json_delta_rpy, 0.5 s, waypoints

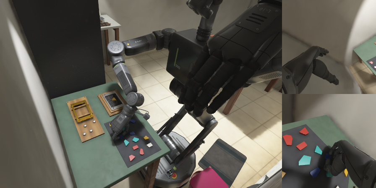R 470 46 3, 3 0 -100, 97 22 3, 8, tips 18 31 107, 18 62 108, 6 45 65, -10 41 58, -22 41 52. L 456 401 577, 0 0 -100, -100 0 0, 96, tips 15 12 123, 21 -106 124, 4 -106 125, -13 -107 122, -28 -104 102. Base. Camera 689 528 756, -43 -63 -65, -85 52 6

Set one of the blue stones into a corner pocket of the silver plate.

{"right": {"position": {"x": -6.4, "y": -41.1, "z": 37.1}, "rotation": {"roll": 0.0, "pitch": 0.0, "yaw": -1.5}, "grip": 0.00, "thumb": {"thumb_x": -0.8, "thumb_y": 3.0, "thumb_z": -1.4}, "index": {"index_x": 0.8, "index_y": -5.2, "index_z": -2.2}, "middle": {"middle_x": 0.0, "middle_y": 0.1, "middle_z": 0.0}, "ring": {"ring_x": -0.2, "ring_y": 0.1, "ring_z": -0.1}, "little": {"little_x": 0.4, "little_y": 0.1, "little_z": -0.1}}, "left": {"position": {"x": -0.1, "y": 0.1, "z": 0.1}}, "base": {"forward": -0.1, "left": -0.2, "turn_left": 0.0}}
